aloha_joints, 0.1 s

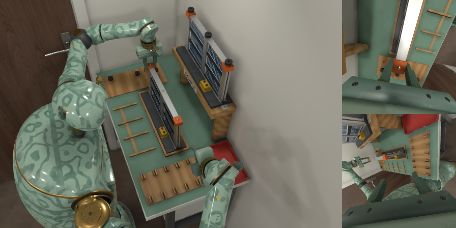R joints 108 59 -73 113 -76 86 -150, 433 -140 326, -3 70 -71, 4 -71 -70, 69. L joints 110 79 -87 102 -128 124 -108, 446 453 201, 1 -3 -100, -100 -4 -1, 32. Torso joints 264. Base. Camera 176 -625 1259, 20 58 -79, 95 -32 1
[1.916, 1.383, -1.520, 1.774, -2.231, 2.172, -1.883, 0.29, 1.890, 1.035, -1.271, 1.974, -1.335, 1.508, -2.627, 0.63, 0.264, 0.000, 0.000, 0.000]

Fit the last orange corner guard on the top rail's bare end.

[1.918, 1.385, -1.520, 1.776, -2.232, 2.174, -1.884, 0.48, 1.890, 1.035, -1.271, 1.974, -1.335, 1.508, -2.627, 0.63, 0.264, 0.000, 0.000, 0.000]
